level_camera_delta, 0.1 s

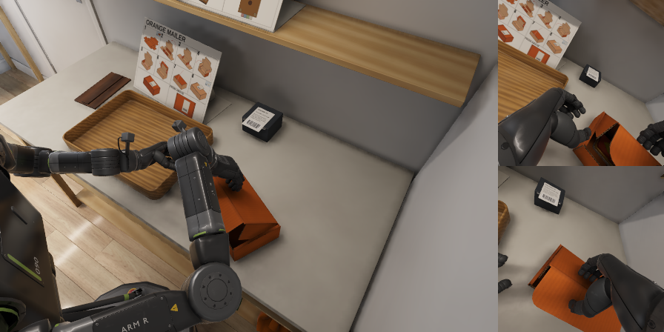R -80 721 504, -17 98 -9, 85 19 50, 52, tips 14 13 125, 21 80 125, 4 81 125, -13 81 121, -27 83 109. L -190 743 598, 86 48 -15, -9 -15 -98, 29, tips 15 -24 124, 21 -68 125, 4 -68 125, -13 -71 122, -27 -69 110. Base. Camera 894, 1 78 62, 100 -1 0

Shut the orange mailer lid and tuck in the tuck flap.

R500501500500500500499t502501500i500500500m500500500r500499500l500499500 L498492516508527512506t500503500i500496500m500496500r500497500l499494500
